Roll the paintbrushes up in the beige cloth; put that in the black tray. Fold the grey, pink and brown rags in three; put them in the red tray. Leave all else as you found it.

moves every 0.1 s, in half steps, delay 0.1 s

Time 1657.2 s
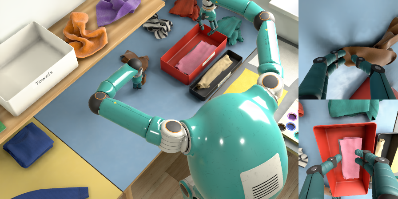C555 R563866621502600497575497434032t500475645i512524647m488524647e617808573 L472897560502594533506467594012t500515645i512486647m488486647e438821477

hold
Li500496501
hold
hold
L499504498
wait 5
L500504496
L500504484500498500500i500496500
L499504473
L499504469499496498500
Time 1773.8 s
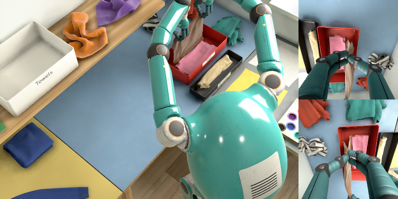C555 R556845627494600505575508435000t500493643i512507645m488507645e612796571 L523847589494600505425492565000t500507643i512492645m488492645e497795517

R519514485496500497500 L517514486498500496500
R522512481495500496500 L522512481495500496500
R523514480494500494500 L522514479494500494500
R522520481495500496500 L522518481494500494500
R520522482495500496500 L518522483
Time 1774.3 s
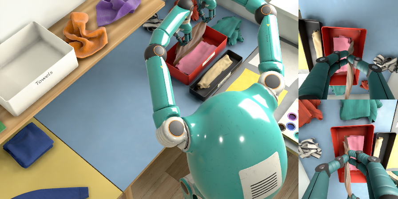C555 R562849622498600502576503435000t500493643i512507645m488507645e618796571 L528851585498600502424497565000t500507643i512492645m488492645e495796517

R519524485 L519524485498500496500
R517524486498500496500 L519524485498500496500
R517524486498500496500 L517524486496500497500
R516520487496500497500 L514520488496500497500
R510514490 L510514490
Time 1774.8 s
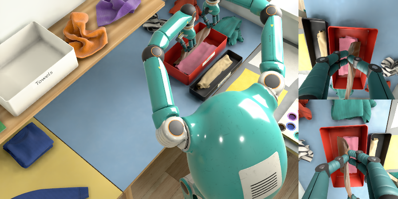C555 R566855618501600500576499435000t500493643i512507645m488507645e624798571 L533858580500600499424501565000t500507643i512492645m488492645e493799518

R504508495499500498500 L504508495
R502502499
L500500500
hold
hold
hold
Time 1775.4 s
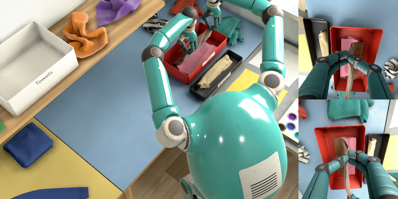C555 R568857617502600499576498435000t500493643i512507645m488507645e624798571 L534859579501600499424502565000t500507643i512492645m488492645e492799518

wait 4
R503500496 L502500499
R506500494 L504500495
R510500492 L510502492499500498500
R512502489 L511502492
R514502488 L510502490
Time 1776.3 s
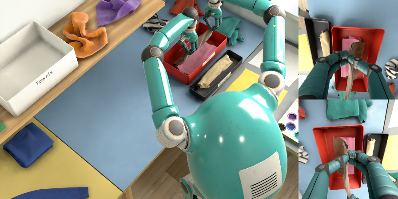C555 R569857615502600499576498435000t500493643i512507645m488507645e627798571 L536860578502600498424502565000t500507643i512492645m488492645e492799518

R515500490 L510500490
R512500489497500499500 L512502489
R512500489 L513502491499500498500
R514502488 L511502492
R515502490 L511502492
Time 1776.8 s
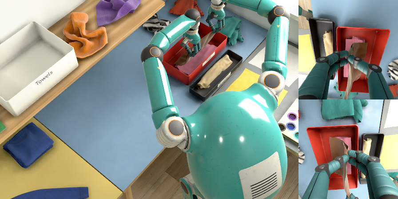C555 R573857612502600498576497435000t500493643i512507645m488507645e632798569 L539860575502600498424503565000t500507643i512492645m488492645e492798517

R511500492 L510500492
R506500494499500498500 L506500494
R503500496 L503502496
hold
L500500500
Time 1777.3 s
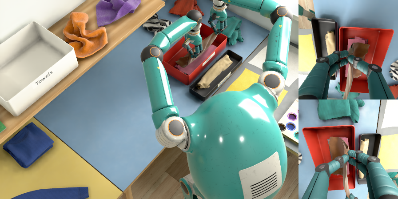C555 R575857611503600498576496435000t500493643i512507645m488507645e633797569 L540860574503600498424503565000t500507643i512492645m488492645e492798517

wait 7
R502498499 L502500499
R504498498 L504498498
R505496497 L504496495
R506496494 L506496494497502499500
R506496494 L506496494
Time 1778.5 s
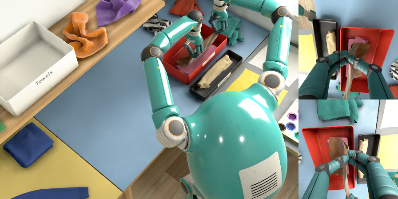C555 R576857610503600498575496435000t500493643i512507645m488507645e635797569 L541859573503600497425504566000t500507643i512492645m488492645e492798517

R506496494 L506498494
R505496497 L504498495
R504496498 L504498498
hold
R502500499
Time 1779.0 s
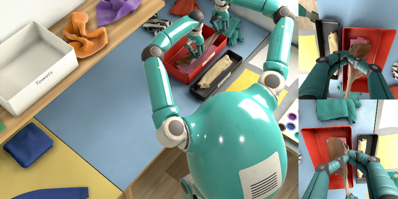C555 R577856609503600498576496435000t500493643i512507645m488507645e636797568 L542859572503600497425504566000t500507643i512492645m488492645e493797517

hold
hold
hold
hold
hold
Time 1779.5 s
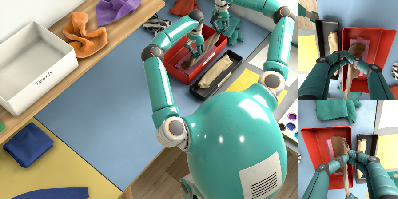C555 R577856609503600497576496435000t500493643i512507645m488507645e636797568 L542859572503600497425504566000t500507643i512492645m488492645e493797517

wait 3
R495498503 L495496503
R489494508503500501500 L492492507
R484490513 L488488511503498501500
R481486515501500502500 L484486513
R477486517501500502500 L481486515502500504500
R478486519 L481486515
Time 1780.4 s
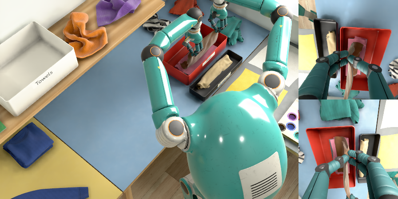C555 R573853612502600499575498434000t500493643i512507645m488507645e631796569 L539856575502600498424503565000t500507643i512492645m488492645e493796517

R478486519503500501500e475490500 L483484514501500502500
R477486517504500503500 L481484515503500501500
R479484516 L481484515504500503500
R480484518501500502500 L482482517
R482482517502500504500 L484482516502500504500
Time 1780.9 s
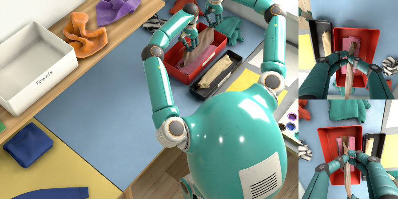C555 R567849617500600500575500434000t500493643i512507645m488507645e624795570 L534852579500600500425500566000t500507643i512492645m488492645e493795517

R483482514504500503500 L484482513
R483478514504500503500 L484480513502500504500
R483478514504500503500 L484476513504500503500
R484478513502500504500 L484476513505500504500
R484480513502500504500 L483480514
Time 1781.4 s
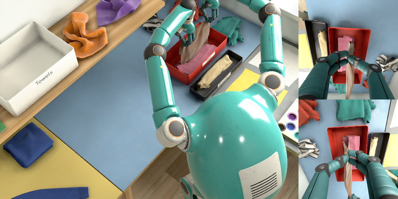C555 R563844621498600503575503434000t500493643i512507645m488507645e618794570 L530846583498600502425497566000t500507643i512492645m488492645e495793516

R482482517505500504500 L482484517502498504500
R480486518 L480488518502500504500
R478492519504500503500 L480492518505500504500
R478498519504500503500 L478496519
R481500515502500504500 L481498515502500504500
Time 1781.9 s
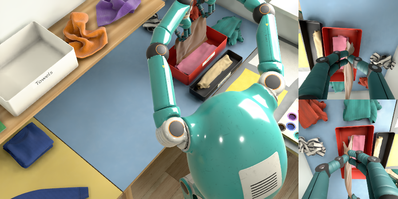C555 R557840626495600505575508435000t500493643i512507645m488507645e611794570 L524843588495600505424493565000t500507643i512492645m488492645e498794517

R488500511 L488500511
R494498506 L494500506501500502500
hold
R500500500 L498500501
hold
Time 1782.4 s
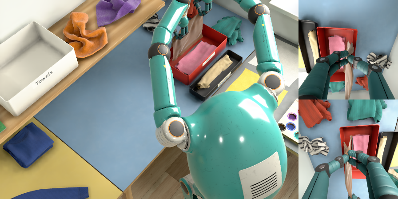C555 R555840628493600506575509435000t500493643i512507645m488507645e609794571 L522843590493600506425491565000t500507643i512492645m488492645e499794517

hold
R500500500
hold
hold
hold
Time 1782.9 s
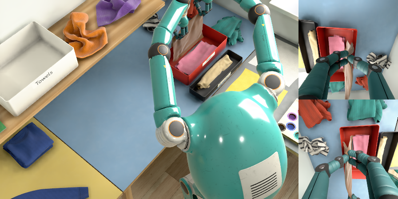C555 R555840628493600506575509435000t500493643i512507645m488507645e609795571 L522843590493600506425491565000t500507643i512492645m488492645e499794517

hold
hold
hold
hold
hold
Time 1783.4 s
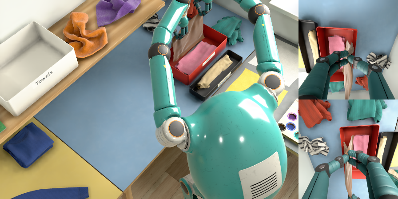C555 R555840628493600506575509435000t500493643i512507645m488507645e609795571 L522843590493600506425491565000t500507643i512492645m488492645e499794517

hold
hold
hold
hold
R496502505504500503500 L497502504503500501500
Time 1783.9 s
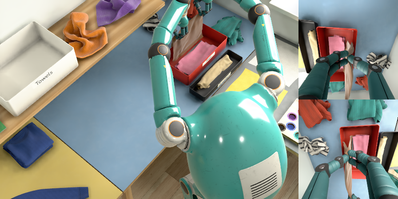C555 R555840628493600506575509435000t500493643i512507645m488507645e609795571 L522843590493600506425491565000t500507643i512492645m488492645e499794517

R490506510505500504500 L492506507505500504500
R488506511504500507500 L490508508506500506500
R487506509504500507500 L491508509505500504500
R490508508505500504500 L493506508504500503500
R492512507504500503500 L496510505502500504500
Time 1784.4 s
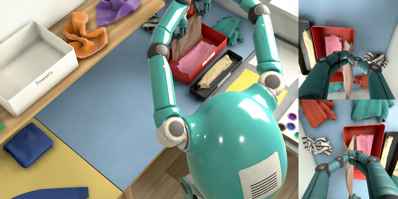C555 R552842630489599510575515435000t500493643i512507645m488507645e609796571 L520844592490599510425486565000t500507643i512492645m488492645e498795517

R496514505 L497512504
R498516501 L499514503
R500518500 L500514500
R500518500 L500514500
R500516500 L500512500
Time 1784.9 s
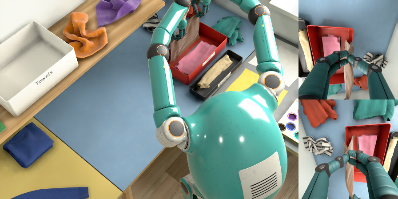C555 R551846631488599511575516435000t500493643i512507645m488507645e610798572 L519848592488599510425485565000t500507643i512492645m488492645e498796518

R504514498 L502510499
R509508495497500499500 L504506495499500498500
R511502492496500497500 L509504491498500496500
R512500489498500496500 L510502490498500496500
R514500488498500496500 L511500492496500497500
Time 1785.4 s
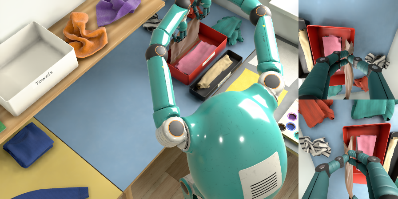C555 R553848630489599509575514435000t500493643i512507645m488507645e612798572 L521850591490599509425486565000t500507643i512492645m488492645e496796518

R514500488495500496500 L511500492496500497500
R514500488 L511500492496500497500
R512500489498500496500 L510500490497500495500
R513498491498500496500 L512498489497500495500
R512498489495500496500 L510498490498500496500
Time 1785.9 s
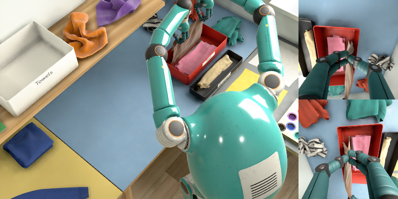C555 R557848626493599507575510435000t500493643i512507645m488507645e615797572 L524850589493600506425491565000t500507643i512492645m488492645e496796517

R514498488495500496500 L510500490496500497500
R514500488496500497500 L513500491495500496500
R515500490496500497500 L513500491
R512500489497500495500 L512500489498500496500e500490500
R510498490497500495500 L510500490498500496500
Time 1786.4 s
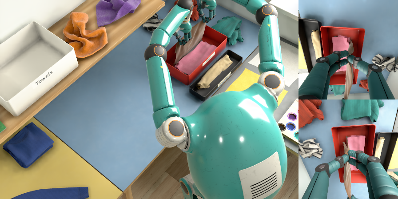C555 R561848623496600503575505434000t500493643i512507645m488507645e618796571 L527850586496600504424495565000t500507643i512492645m488492645e495795517

R508498493
hold
hold
L500498500
hold
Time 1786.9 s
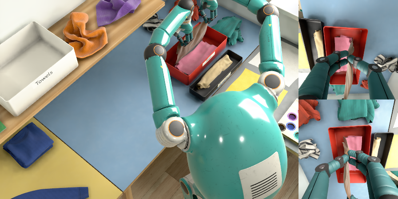C555 R562848622497600503575504434000t500493643i512507645m488507645e618796571 L528850585497600503424496565000t500507643i512492645m488492645e495795517

hold
hold
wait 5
R503504496 L504504498499500498500
R506508494 L506508494
R510512492499500498500 L509512491497502499500
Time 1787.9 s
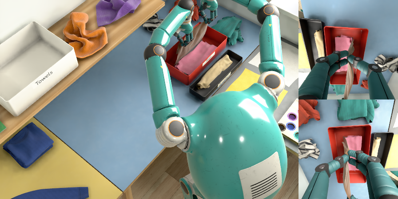C555 R563849621498600503575504434000t500493643i512507645m488507645e620796571 L529850584498600502424497565000t500507643i512492645m488492645e495795517

R510514490 L512514489497502499500
R512516489497500499500 L514516488496500497500
R514516488496500497500 L514516488
R514516488 L514516488498500496500
R514516488496500497500 L512516489
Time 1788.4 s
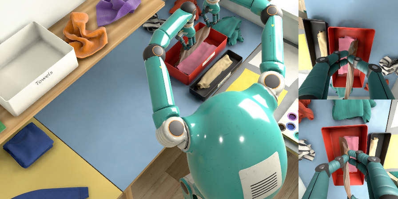C555 R566853618499600501575501434000t500493643i512507645m488507645e624797571 L532854581500600500425500566000t500507643i512492645m488492645e494796517

R514516488 L512516489498500496500
R514516488e514494497 L514516488
R514518488499498498500e514496497 L514516488497500499500
R512516489 L512516489497500499500
R513518491499500498500 L513518491
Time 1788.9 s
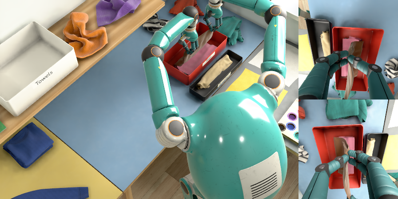C555 R570857615501600499576499435000t500493643i512507645m488507645e628798570 L536859578501600498425502566000t500507643i512492645m488492645e493798517

R513518491 L512518489
R512518489 L512518489
R512516489 L512518489499500498500
R512516489 L514518488
R513518491497500499500 L512516489
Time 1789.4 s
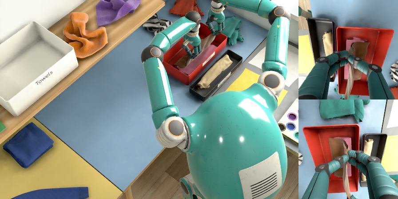C555 R573862612501600499576498435000t500493643i512507645m488507645e632799570 L539864575502600497425503566000t500507643i512492645m488492645e492799518

R513518491 L513516491
R512518489 L513518491
R510514490 L510514490
R508510493 L508510493499500498500
hold
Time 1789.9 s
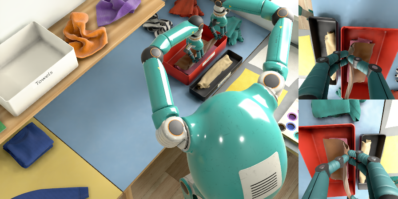C555 R576866610502600498576497435000t500493643i512507645m488507645e636800569 L542868572503600497425504566000t500507643i512492645m488492645e492800518

hold
hold
hold
R500500500
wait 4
R500504500499500498500 L500504500
R503510501497500495500 L500510500499500498500
R501516502496502493500 L498516501495500496500
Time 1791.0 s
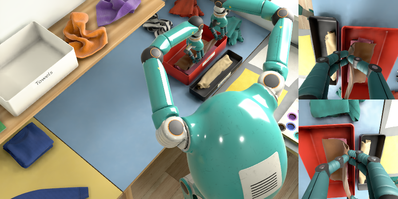C555 R576867610503600497576495435000t500493643i512507645m488507645e635801569 L543869572503600497425505566000t500507643i512492645m488492645e492801518

R497520504496502493500 L495520503494500494500
R496522505496500493500 L493520504496500493500
R492520507494500494500 L490518508496500493500
R489516508494500494500 L490516510495500496500
R487516509496500493500 L488516511495500496500
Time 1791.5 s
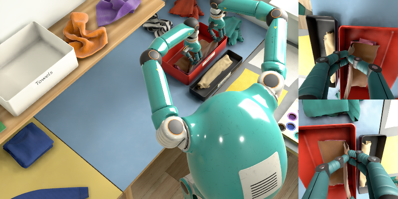C555 R575872611510599492575487435000t500493643i512507645m488507645e628803572 L541874574509599492425512565000t500507643i512492645m488492645e491806519

R488518511497500495500 L488516511495500496500
R486518512496500497500 L486516512497500495500
R486516512 L488516511
R487516509499500498500 L488516511
R487516509 L488514511500500500500
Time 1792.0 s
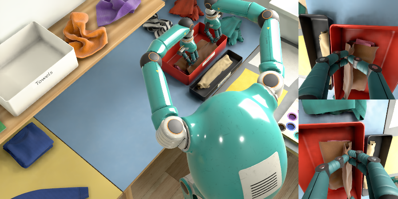C555 R571877614513599489574483435000t500493643i512507645m488507645e621807574 L537878577512599490426516565000t500507643i512492645m488492645e491811520

R488516511 L488514511
R488516511 L485514510497500499500
R486516512 L485514510
R486514512 L488514511
R486512512499500498500 L488514511
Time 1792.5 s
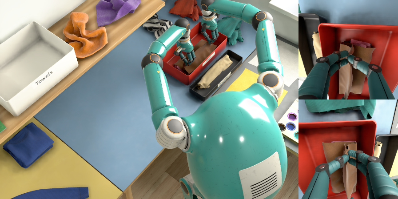C555 R568881617513599489574483435000t500493643i512507645m488507645e615810575 L534882580513599489426517565000t500507643i512492645m488492645e492814521

R486512512 L486512512
R483514511 L486512512
R484512513 L486512512
R484512513501500502500 L486512512
R486512512 L486510512503500501500
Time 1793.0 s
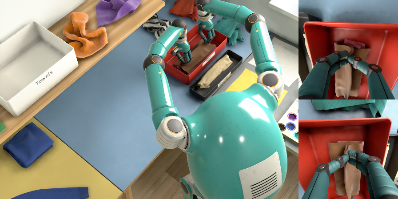C555 R564885621513598489574482435000t500493643i512507645m488507645e607814575 L530885583513599489426517565000t500507643i512492645m488492645e494818521

R486512512503500501500 L486510512
R488508511503500501500 L488510511501500502500
R490506508 L490508508501500502500
R496504505501500502500
hold
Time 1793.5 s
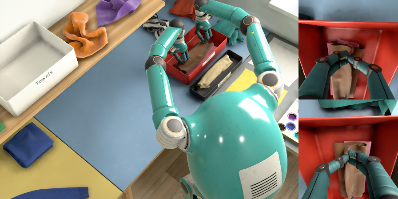C555 R561887623512599490574484435000t500493643i512507645m488507645e603816575 L527887585512599490426516565000t500507643i512492645m488492645e495819522

hold
hold
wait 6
R498500501501500502500 L499502503501500502500
R496502502502498504500 L497502504502500504500
R495502503502498504500 L496502505502500504500
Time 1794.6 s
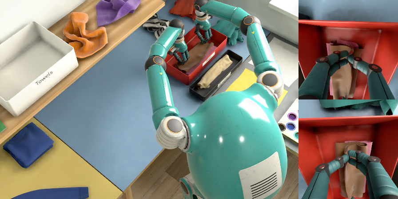C555 R561887623511599491575486435000t500493643i512507645m488507645e604816575 L527887586511599491425514565000t500507643i512492645m488492645e495819522

R495502503502500504500 L496502505502500504500
hold
R500502500501500502500
hold
hold
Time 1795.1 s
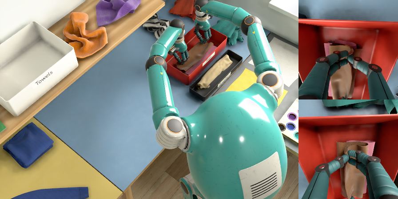C555 R560887624509599492575488435000t500493643i512507645m488507645e605816575 L526888586509599492425512565000t500507643i512492645m488492645e496819522

Lt500495498i500505498
Rt500503499i500498499m500497499 Li500504499m500503499
Rt500498501i500502501m500501501 Lt500498499i500502499m500502499
Rt500492502i500507501m500506501 Lt500504501i500497500m500497500
Rt500491502i500507502m500507501 Lt500507502i500494501m500494501
Ri500506501 Lt500509502i500493501m500493501
Rt500495500i500505500m500505500 L500502500502498499500i500494501m500494501
Rt500498500i500503500m500503500 Lm500496501
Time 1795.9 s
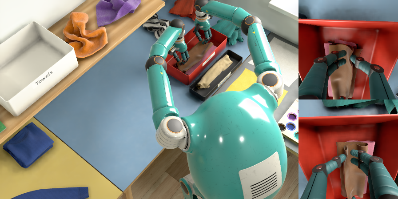C555 R560887624509599492575488435013t500484645i512514647m488514646e605816575 L526888586509599492425512565012t500516645i512486646m488486646e495819522

R497500499 L499500498
hold
R500500500
hold
L501500502501500502500
R500500500503500501500 L501500502502500504500
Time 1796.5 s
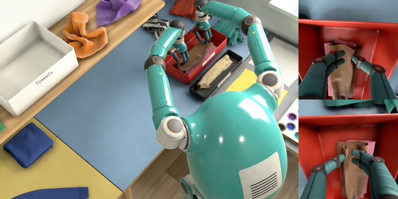C555 R560887624509599492575488435016t500483645i512516647m488516646e605816575 L526888586509599493425512565015t500517645i512484647m488484647e494819521

R498500501505500504500 L498500501503500505500
R499500503507500508500 L496500502507502508500
R500500504508500511500 L497500504510502510500
R497500504511500512500 L497500504511500512500
R497500504511502512500 L497500504508500511500
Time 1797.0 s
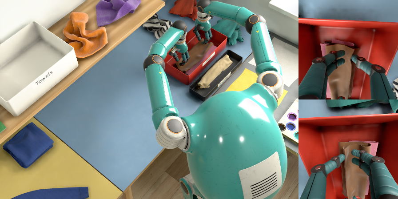C555 R559887625502600499576498435016t500483645i512516647m488516646e612814575 L526888587501600499425501566015t500517645i512484647m488484647e493816521

R498500501508500510500 L495500503508500510500
R498500501504500507500 L496500502506500506500
R498500501502500504500
L500500500501500502500
hold
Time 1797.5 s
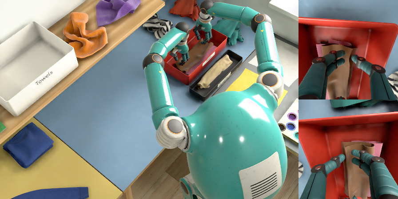C555 R559887625496600503576505435016t500483645i512516647m488516646e616814575 L525888587496600503425495565015t500517645i512484647m488484647e493814521

hold
R500494500 L500494500
R500486500e503486496 L500486500
R502476499 L502476499
R502472499 L502472499
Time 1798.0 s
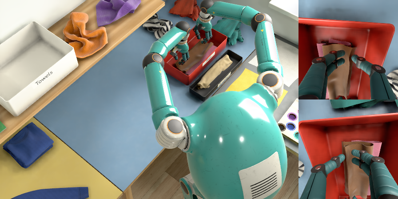C555 R559885625496600503576505435016t500483645i512516647m488516646e616812575 L525885587496600504425494566015t500517645i512484647m488484647e493813521

R502468499 L502468499499500498500
R501468497 L504470498
R503468496499500498500 L504470498499500498500
R504470495 L504470495
R505470497499500498500 L504468495498500496500
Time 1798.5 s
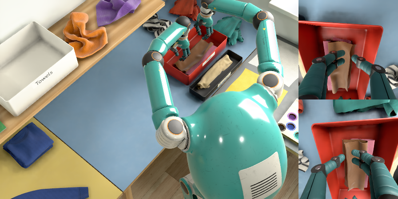C555 R560876624497600503576504435016t500483645i512516647m488516646e617808574 L526877587497600503425496566015t500517645i512484647m488484647e492809520

R505470497496500497500 L504468495
R504470495 L503470496497500499500
R504470495499500498500 L504472495497500499500
R505470497498500496500 L505470497498500496500
R505470497 L505470497498500496500
